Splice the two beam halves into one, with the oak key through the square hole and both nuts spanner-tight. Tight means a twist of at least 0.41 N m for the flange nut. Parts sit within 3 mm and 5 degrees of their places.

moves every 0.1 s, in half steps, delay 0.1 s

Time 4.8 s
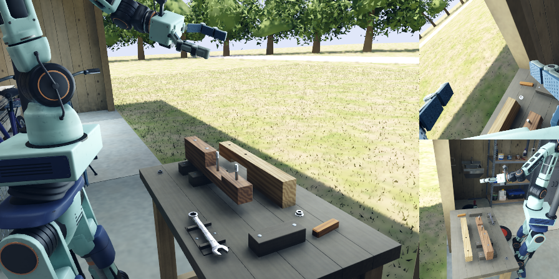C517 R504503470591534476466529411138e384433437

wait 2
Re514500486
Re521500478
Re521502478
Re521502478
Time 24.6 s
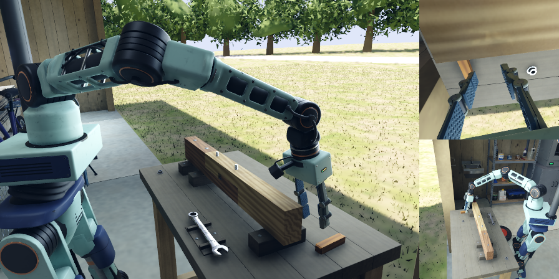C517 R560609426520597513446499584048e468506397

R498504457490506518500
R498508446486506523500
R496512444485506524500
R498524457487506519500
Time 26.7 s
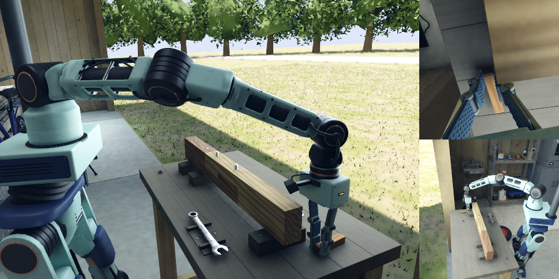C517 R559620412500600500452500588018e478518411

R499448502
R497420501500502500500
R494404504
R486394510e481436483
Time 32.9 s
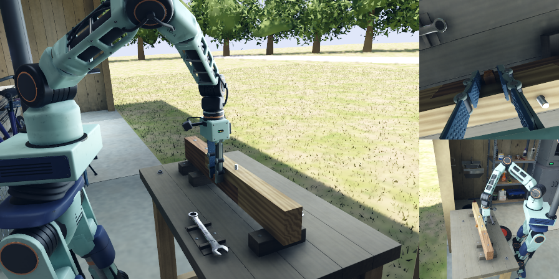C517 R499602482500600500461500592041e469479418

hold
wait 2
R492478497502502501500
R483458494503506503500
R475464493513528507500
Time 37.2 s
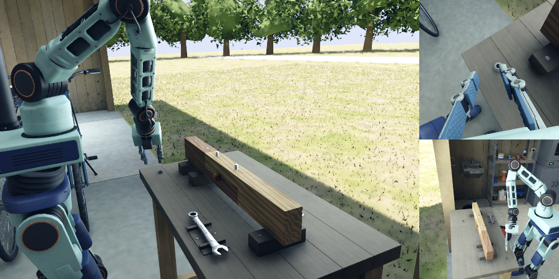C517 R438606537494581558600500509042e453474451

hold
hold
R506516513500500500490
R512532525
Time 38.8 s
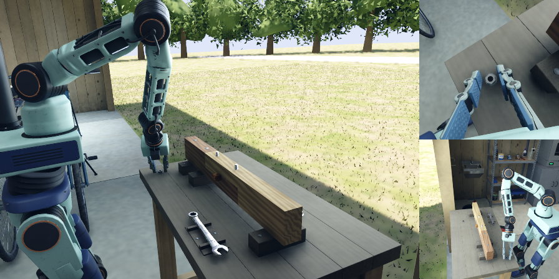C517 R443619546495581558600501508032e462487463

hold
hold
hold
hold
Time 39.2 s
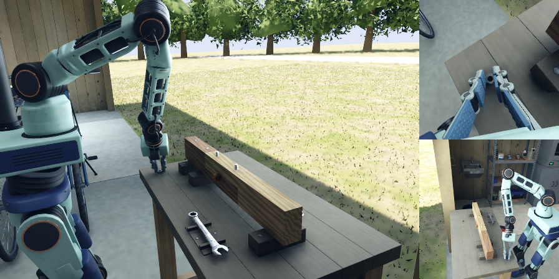C517 R442619546495581558600501508016e462487463

hold
R503476499498498499500
R508450494496492501500
R524432481487480500500
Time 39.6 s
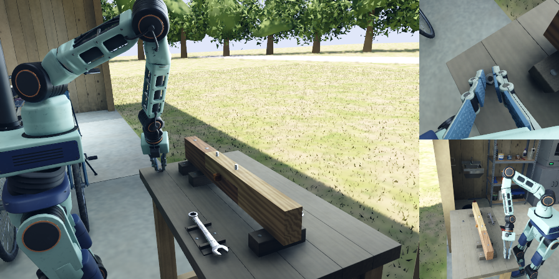C517 R443616546494582558600501509016e461485463

R539424467478468501500
R553424459477462500500e456442461
R561428452478460501500e470472453
R569434444485462501500e481492451
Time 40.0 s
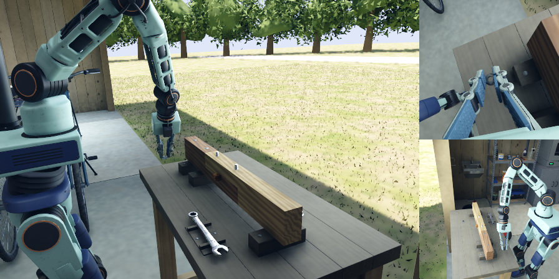C517 R452600539482589542595503532016e451469458

R570440444490466503500
R576450442494468504500
R581458439498472506500
R583468438504478506500
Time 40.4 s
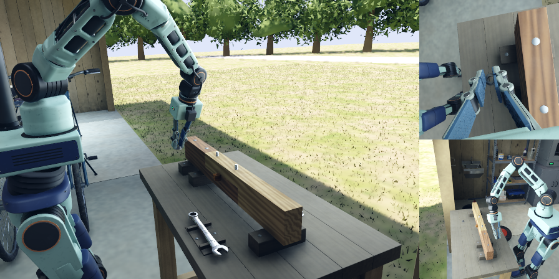C517 R468587526471591530583508555016e449469448

R581476437508482507500
R585482434512482508500
R581490437516486510500
R576496442517488506500
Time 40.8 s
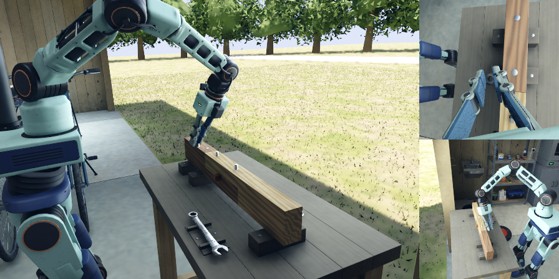C517 R486581512462587532574508566016e452479440

R567498449516490503500
R551500463513494500500
R536502475511496500500
R523500483506496500500
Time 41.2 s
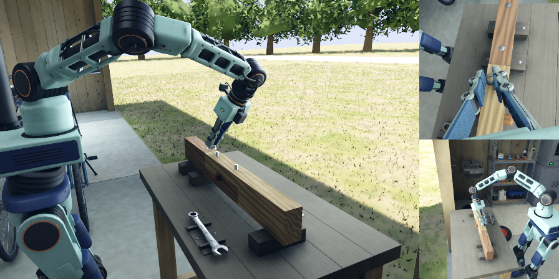C517 R499581502457582539570502572016e456492435

R514500490
hold
R500500500501500498500
hold
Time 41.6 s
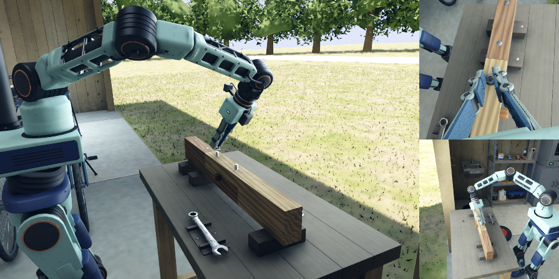C517 R501581501457581540569501572016e458495435

R500500500500500500500
hold
R500502500
R500504500
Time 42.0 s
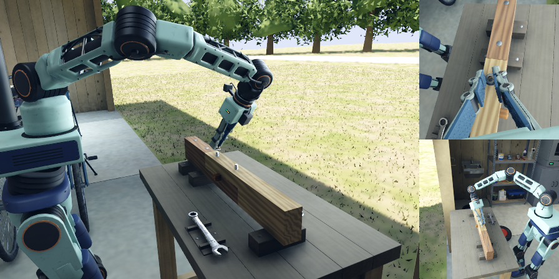C517 R501581501457581540569501573016e457495435

R500506500
R500508500
R500508500
R500506500
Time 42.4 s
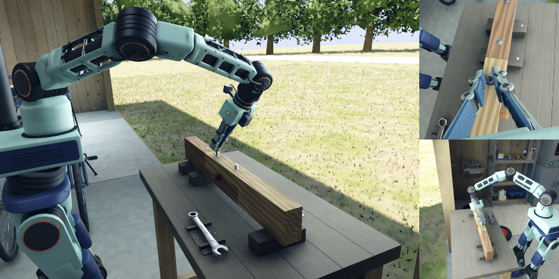C517 R501582500457581540569501573016e458496435

R500506500
R500506500
R500506500
R500508500
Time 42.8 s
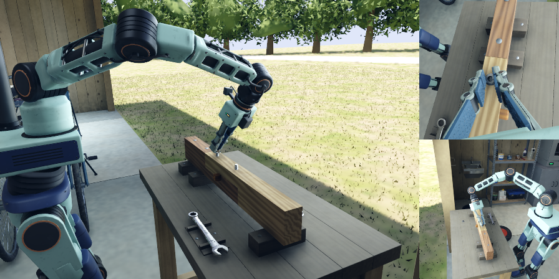C517 R501584500457581540569501573016e458497435

R500510500
R500508500
R500506500
hold
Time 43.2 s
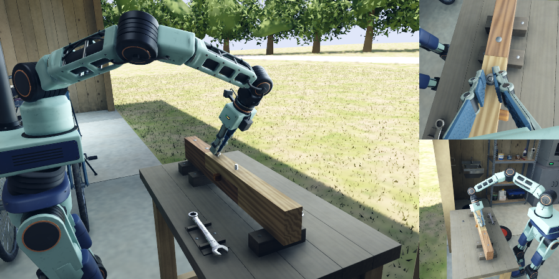C517 R501585501457581540569500572016e458498435

hold
R500504500500500500514
hold
hold
hold
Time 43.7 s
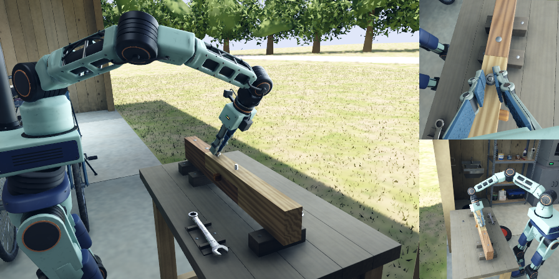C517 R501585501457581541569500572022e458498435

R500500500
hold
R500496500504490495500
R503492499510474484500
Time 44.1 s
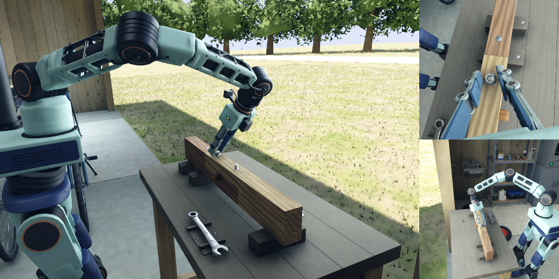C517 R501586501457581540568500573030e458498435

R503488499516456474500
R501488498523438464500
R501490498525426458500
R501492498525420458500
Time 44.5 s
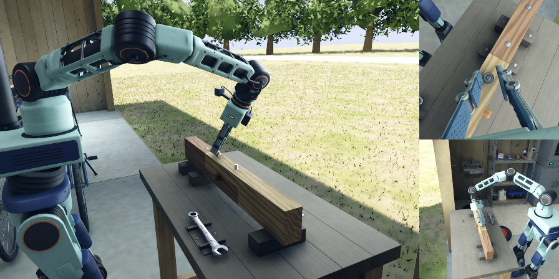C517 R502583500461585536534476591030e457497433

R503494499525418458500
R502498501523416459500e493488495
R501500498520416462500e495482502
R500502500520414462500
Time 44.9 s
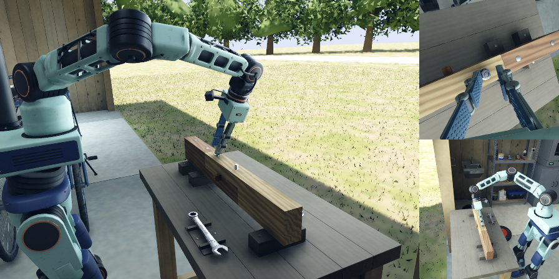C517 R502582500468590530466460585030e455497430

R503502499519412464500e496496494
R503502499516412467500e497486503
R499502502514410467500
R497502503512412470500
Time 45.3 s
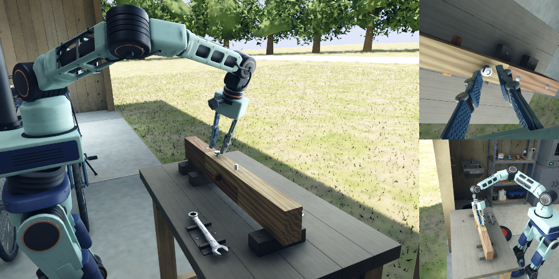C517 R502583500475594523413468538030e455495430

R497502501512410472500e497486503
R499506502509410474500
R499506504507408473500
R497508501507406475500
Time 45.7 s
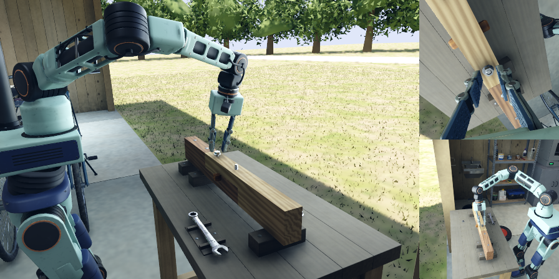C517 R502584500482597516405487470030e454493430

R498504499504408478500e497484508
R499502502501408479500
R499500504500408481500
R497502501499408485500
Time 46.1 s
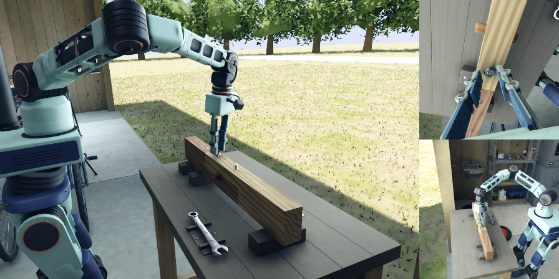C517 R502585501490599508446502416030e454492430

R497504501496412486500
R497504503496422488500
R499504502497438490500e500492506
R500504500496452494500e498476512
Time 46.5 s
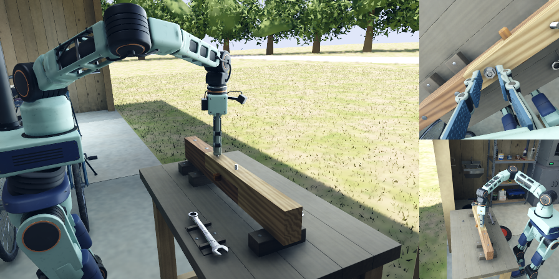C517 R501585501497600502506502400030e454494430

R500502500497468497500
R500504500499482497500e498488506
R498504499500492500500
R500500500500496500500
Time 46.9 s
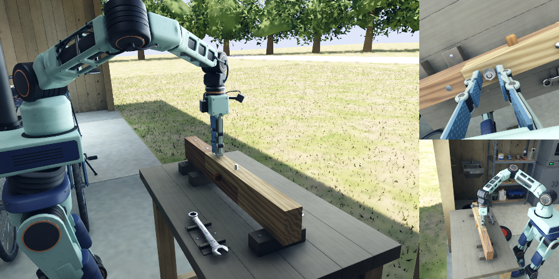C517 R501586501499600500527500404030e454490432

hold
R500500500
hold
R500500500500500500496
R498500499500502500500
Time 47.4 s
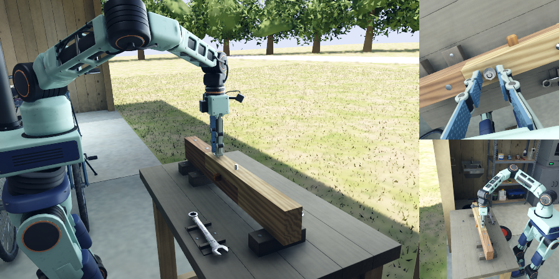C517 R501586501499600500529500404030e454490432

R498500499500502500472
hold
R500500500
hold
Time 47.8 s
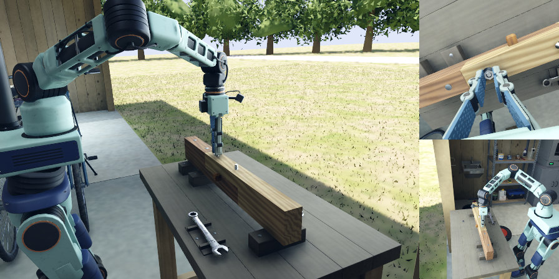C517 R501586501499600500528500404016e454490432

hold
hold
R500500500500508500500
R500500500500522500500
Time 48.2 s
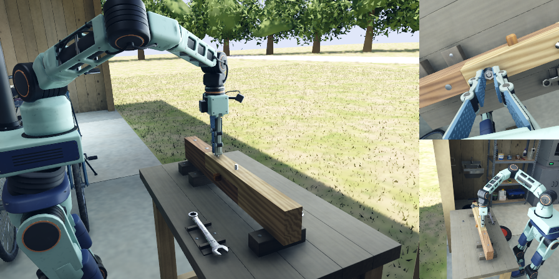C517 R501586501499600500527500404016e454490432

R500500500500548500500
R500500500500582500500
R502500501500606500500
R502500501498610499500
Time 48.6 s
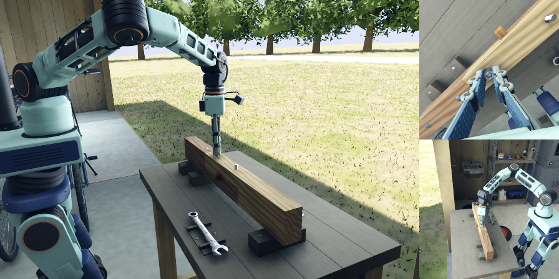C517 R501586501499600500481500402016e453487433

R502500501498612499500
R502500501500612500500
R500500500500612500500
R500500500500614500500
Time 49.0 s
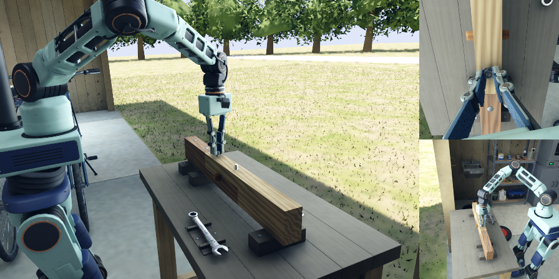C517 R501586501499600500414500450016e452481437

R501500498500614500500
R501500498500612500500
R501500498499612502500e493468533
R500500500499612502500
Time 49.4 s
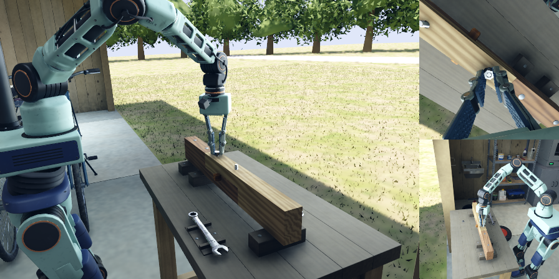C517 R501586501500600500405500531016e451475442

R500500500498614499500
R498500499498614499500e496484518
R498500499500612500500e499496504
R498500499499612502500e499498504
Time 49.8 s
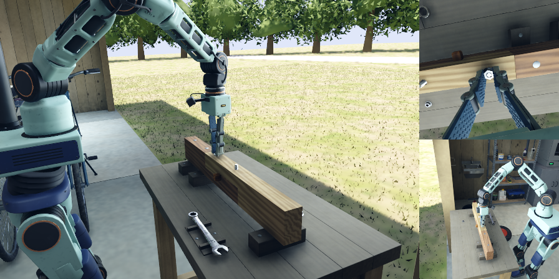C517 R501586501500600500462500592016e449469448

R498500499499612502500e501500503
R498500499500612500500e501502496
R497500501500614500500e500500500
R497500501499614502500e499500502
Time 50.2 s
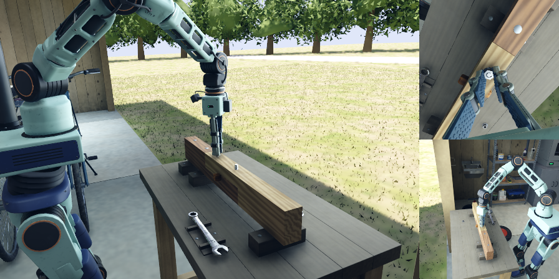C517 R501587501500600500544500590016e449469448

R497500501499612502500e500502500
R497500501500612500500e500502500
R497500501500614500500e501498503
R499500502500614500500
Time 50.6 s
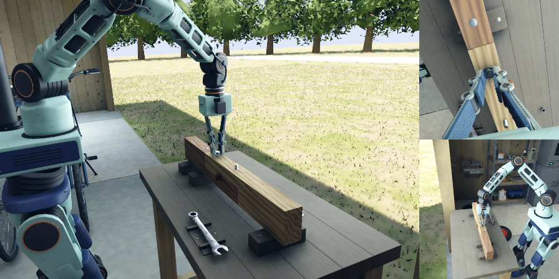C517 R501587501500600500596500527016e449469449

R499500502500588500500
R499500502500542500500
hold
hold
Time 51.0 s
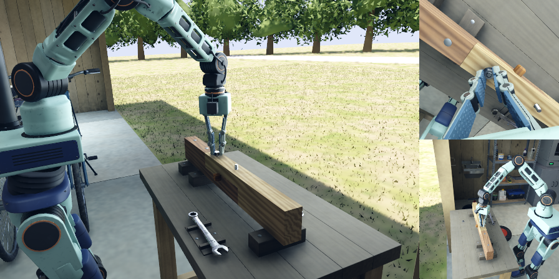C517 R501587501500600500597500476016e448467452

R499500502500484500510
R499500502500464500500
R500500500500430500500
R501500498500400500500
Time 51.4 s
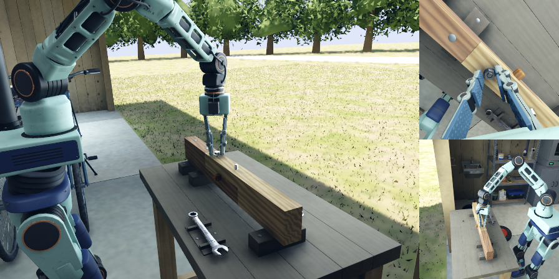C517 R501587501500600500600500495026e448467451

R503500499500388500500
R500500500500384500500
R500500500500384500500
R501500498500384500500
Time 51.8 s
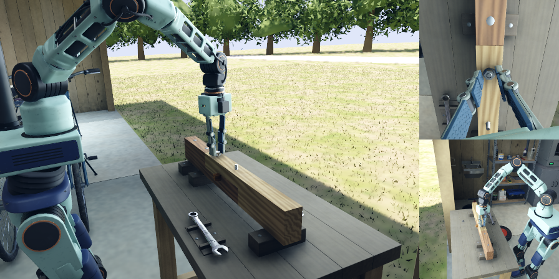C517 R501586501500600500570500572026e450473444

R500500500500384500500
R502500501500384500500
R502502501500382500500
R500502500500384500500
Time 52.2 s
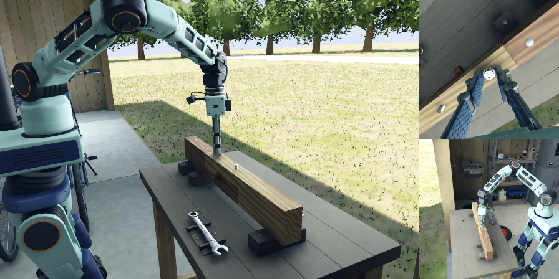C517 R501586501500600500490500599026e452480437

R500500500500384500500
R500500500500386500500
R500500500500384500500
R500500500498382499500
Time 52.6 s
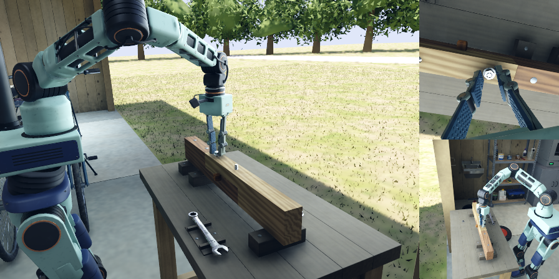C517 R501586501499600500417499556026e453487433

R500500500500384500500
R499502502500382500500e501510496
R500502500500382500500
R500500500500382500500e502504501
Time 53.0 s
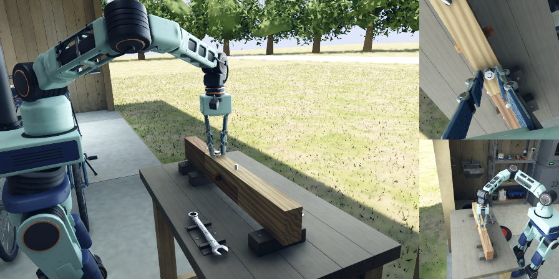C517 R501587501500600500404499472026e454492431

R500500500500382500500e499492504
R500500500500384500500
R498500499500384500500e498496499
R500500500500384500500
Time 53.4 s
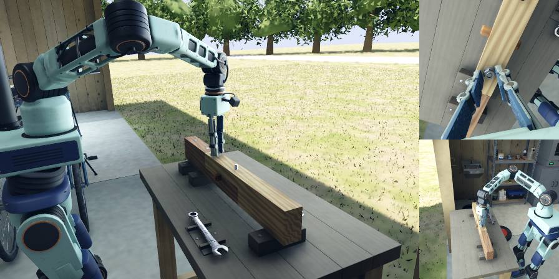C517 R501587501499600500461499408026e454492431

R500498500500384500500e500508494
R500500500500384500500
R500500500500384500500
R499500502500388500500
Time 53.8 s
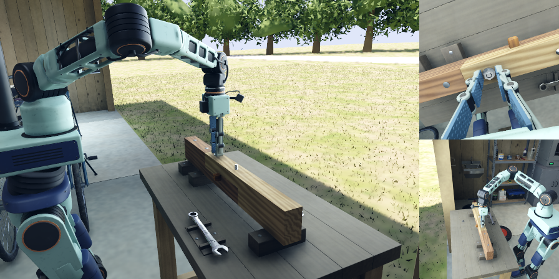C517 R501586501500600499546500411026e455494431

R500502500502420501500e505538487
R495502502500454500500e509594474
R497500501500478500500e510602478
hold
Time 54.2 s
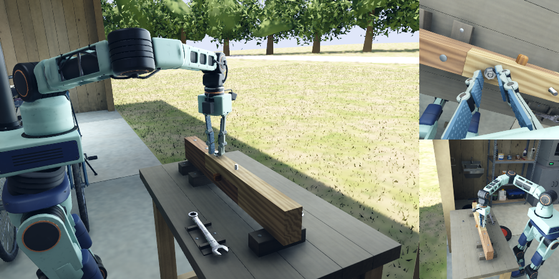C517 R500586501500600499584500446026e456505427

R500502500
hold
hold
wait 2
R501500498501514498500e499488502
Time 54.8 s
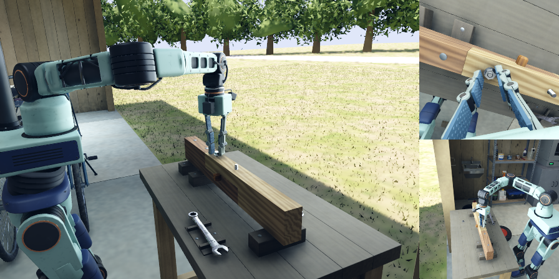C517 R501587501500600500585500447026e456511426

R503498499501532498500e496462505
R502498501500554500500e493426514
R500498500500570500500e490402528
R501498498500576500500e489418526
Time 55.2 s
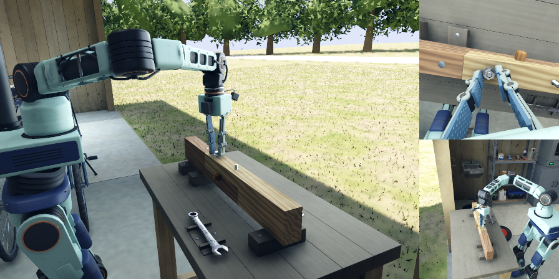C517 R501587501500600499570500429026e456503427

R501498498500572500474
R500500500500546500500
R500500500500518500500
R500500500
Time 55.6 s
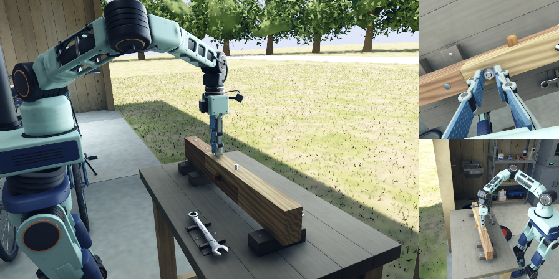C517 R501586501500600499529499404017e454491432

hold
hold
R500500500500502500500
R500500500501514498500
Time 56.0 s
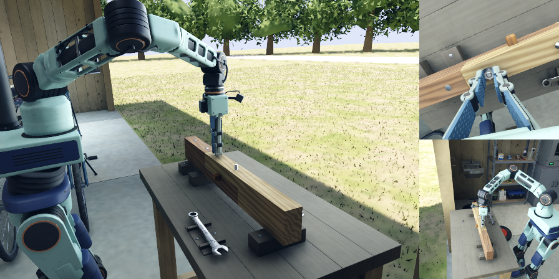C517 R501586501500600499527499404016e454492432

R500500500501532498500
R500500500500566500500
R500500500500596500500
R500500500500610500500
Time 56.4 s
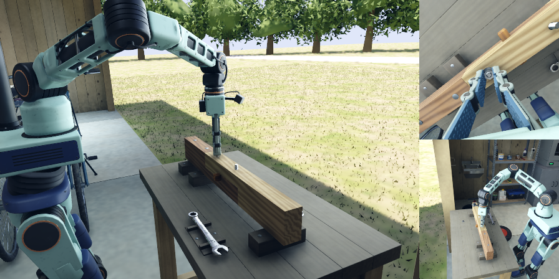C517 R501586501500600499491499400016e454490432

R500500500500614500500
R500500500501612498500
R500500500501612498500
R501500498501614498500
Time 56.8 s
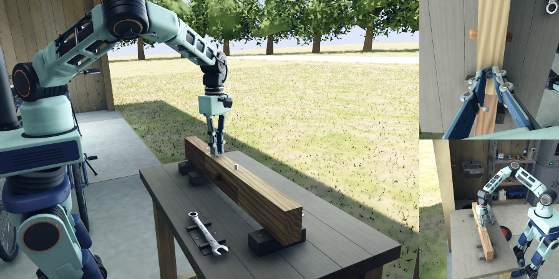C517 R501586501500600499420499440016e453484436

R501500498501614498500
R501500498501614498500
R501500498500612500500e490466528
R501500498500612500500
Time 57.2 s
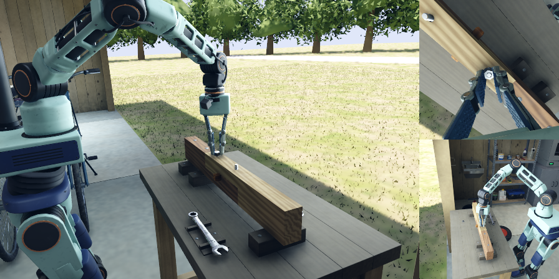C517 R501587501500600499402500522016e451477440

R501500498500614500500
R501500498500614500500
R501500498501614498500
R501500498501612498500e495484515
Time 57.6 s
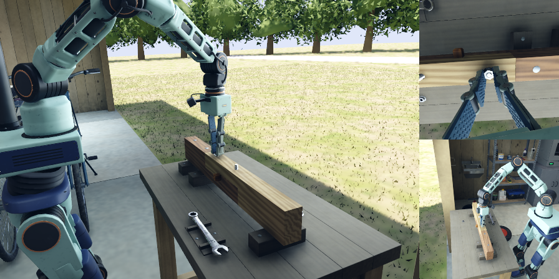C517 R501587501500600500452500588016e449471447

R500500500500612500500e499498502
R500500500500612500500e501500498
R500500500500612500500e497498501
R500500500500612500500e498500499
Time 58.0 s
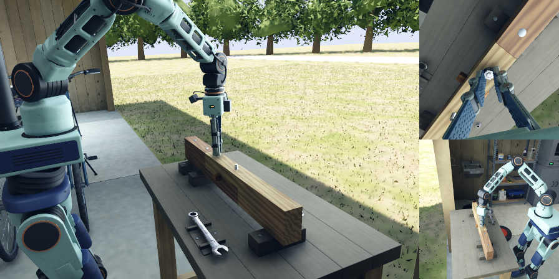C517 R501587501500600499534501594016e449469449

R500500500501614498500e499500497
R500500500501614498500e500498500
R500500500501612498500e500498500
R500500500501612498500
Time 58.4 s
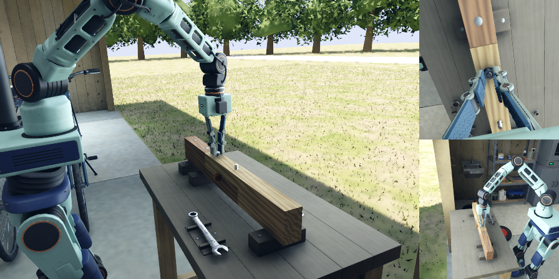C517 R501587501500600499593500536016e449469449

R500500500501606498500
R500500500501566498500
hold
hold
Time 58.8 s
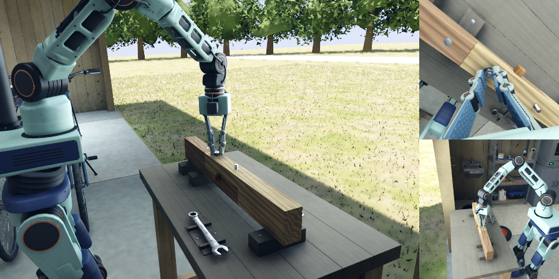C517 R501587501500600499597500476016e448467452

R500500500500500500500
hold
R500500500500498500510
R500500500500484500500
R500500500500466500500
